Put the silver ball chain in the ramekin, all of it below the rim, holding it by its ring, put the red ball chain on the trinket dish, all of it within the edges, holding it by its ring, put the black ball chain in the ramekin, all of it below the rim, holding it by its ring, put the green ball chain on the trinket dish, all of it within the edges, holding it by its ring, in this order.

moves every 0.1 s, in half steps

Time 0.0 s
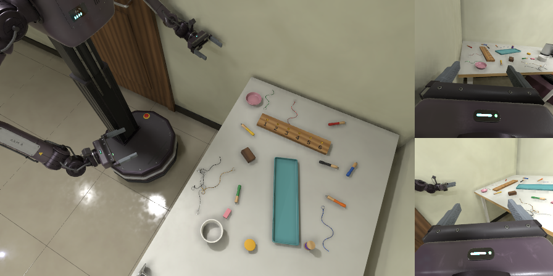C562 R417740373586507551550511414110e315666358 L501751503576507435435496424110e400682557

R498498502 L498500502
B502498500
B508493500
B516486500
L501498494 B524479500
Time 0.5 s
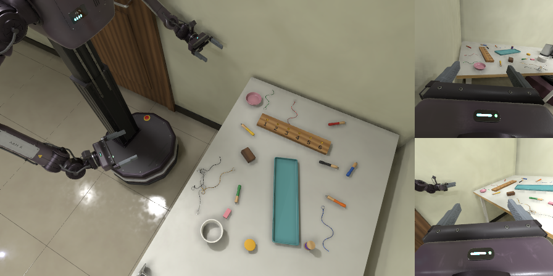C562 R419740368586507550550511414110e316666354 L502751499576507435435495424110e401682553

B532473500
B538468501
B543464501
B547461501
B549459500
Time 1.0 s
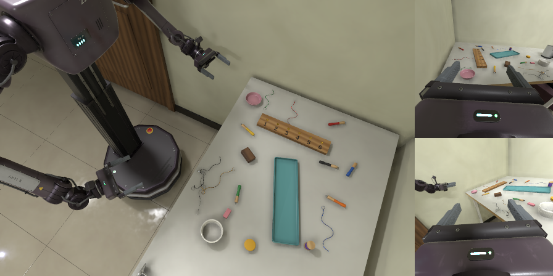C562 R428740339586507551550511414110e325666327 L511751469576507435435495424110e409682526

B550457500
B550457500
B549458501
R498500500 B547460501
B543464501
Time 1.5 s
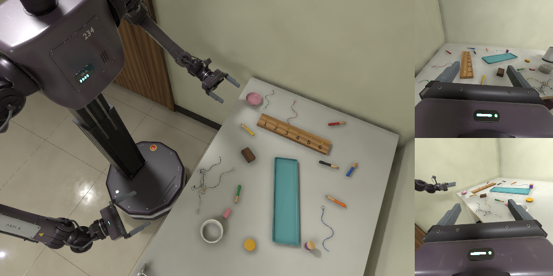C562 R438741304586507551550511414110e335666293 L521751435576507435435496424110e419682492

B538468500
B531473500
B524479500
B517486500
B509493500
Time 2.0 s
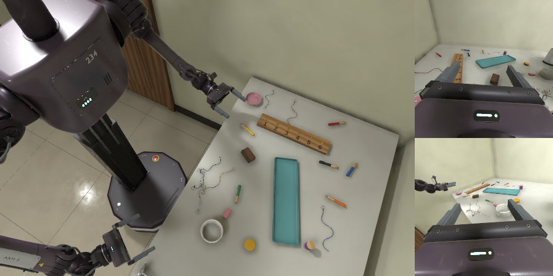C562 R443741287586507551550511414110e341666273 L526751418576507435435496424110e425682472

hold
hold
hold
hold
hold
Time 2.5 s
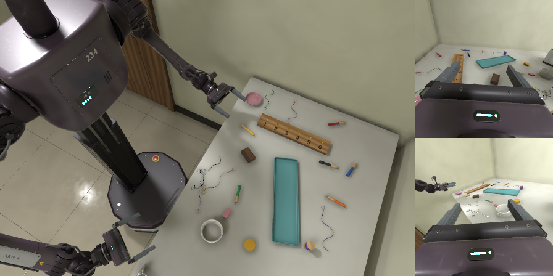C562 R443740288586507551550511414110e341666272 L526751419576507435435495424110e425682472

R498504498500502502500 L497494488502502502460
R494510501502506504500 L490488479506506501460
R488516503505514508500 L480476460510512503460
R482526506505520512500 L472468440515518505500
R480534506506524516500 L464464421517522506460
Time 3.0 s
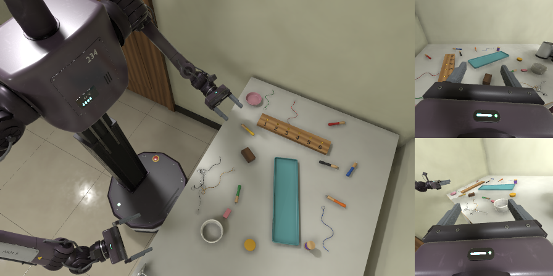C562 R442744288590511543541516410110e339667274 L523747409570514430429500429080e426677477

R478542504508526517500 L461464407519524508460
R478544504508528519500 L460464401519524506500e524474524
R476544504508530519500 L458464400519524506500e526484516
R474546504508530519500 L458462402519524508500
R472546505508528519500 L459462404519524506500
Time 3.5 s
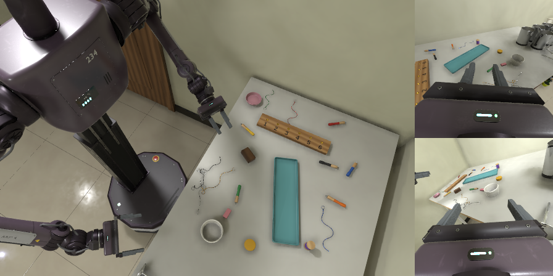C562 R435757289595525520512529405110e333669281 L512737383551532420415505447040e433670483

R474544504506528518500 L459464404519524506500
R473546507506530518500 L461464403519522506500
R473546507508530519500 L461462403517522508500
R472546505508528519500 L459464404517524508500e553534467
R472546503508528519500 L459464406519524506500e556544452
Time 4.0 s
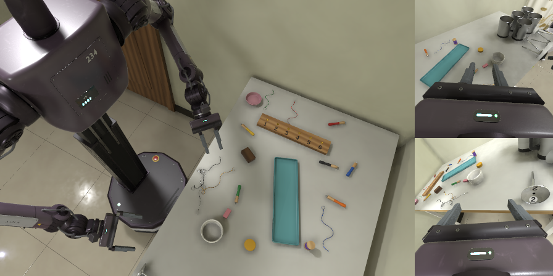C562 R428771290590543494478535409110e329673290 L500726353529550419405507470040e447675478

R470546505508528519500 L459464406519524506500e560550438
R471546507508530519500 L459464406519522508500e567552419
R471546507508530519500 L459464406519522508500e571552401
R471546507508528519500 L461464405519524506500e573548380
R470544505508528519500 L461464407519524506500e572538367
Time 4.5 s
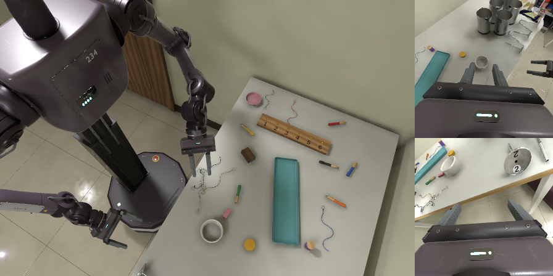C562 R421782291578558477451535420110e327678300 L490718329511564424401505490040e464689454

R469544507508528519500 L464464417519522508500e567520365
R469544507506528518500 L469468431517520506500e558504374
R473538507506526516500 L477476454513516505500
R477530508505522514500 L484486475508510503500
R485518508503514510500 L491492493
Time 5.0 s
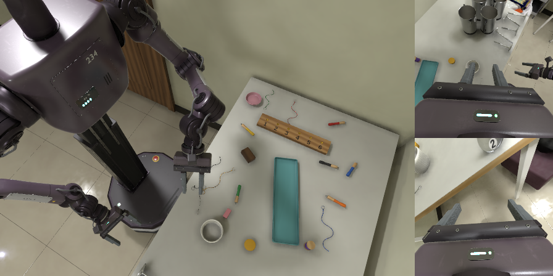C562 R413794292560571464427530439110e328683309 L483711312496574433400500506040e477691426

R490510505503508506500
R496504502502504504500
R500500502500502502500
hold
hold
hold
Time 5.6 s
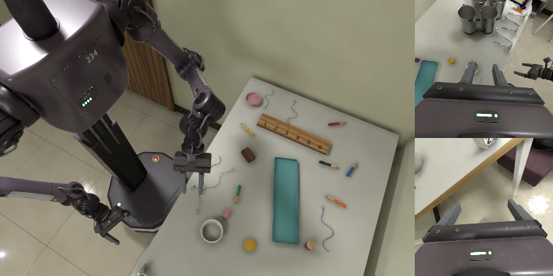C562 R412795293557573462424529441110e329684311 L483711312496574433400500506040e478691425

hold
R498498502 L498498504
R498498504 L499498506
L498498504
hold
L498498502
hold
R498500502 L498500502
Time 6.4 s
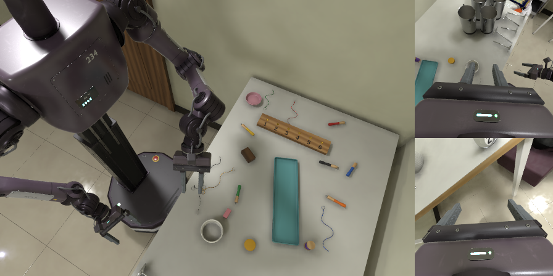C562 R412795293557573462424529441110e329684311 L483710312496574433400500506040e478691426

R498506502e500508502 L498506502e500508498
R498516500e500518502 L498516504e500518498
R500526500e500528500 L500526502e502528498
R500534502e500536498 L500532502e502536498
R500542502e502542500 L500540502e500542500
